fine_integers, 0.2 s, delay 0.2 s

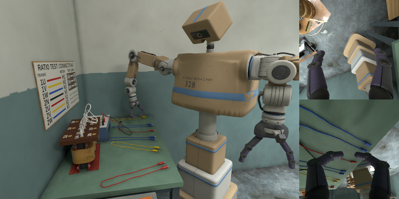R 50 -560 77, -8 26 -96, -96 25 15, 25, tips 0 -21 130, 0 21 131. L 251 330 182, 0 0 -100, 47 -88 0, 126, tips 0 75 146, 0 -74 147. Base. Camera 880 400 531, -69 -69 -23, -70 71 -3
5029,-55966,7748,-18311,24057,3943,2530,0,-2133,12973,0,2057,13089,25113,32998,18240,-30448,-7652,65,12610,0,7455,14602,0,-7406,14654,0,0,0

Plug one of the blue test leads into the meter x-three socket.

2654,-52895,7708,-22401,19546,5757,2476,0,-2128,12973,0,2066,13081,25090,32973,18224,-30453,-7654,67,12610,0,7455,14602,0,-7406,14654,7,-7,3
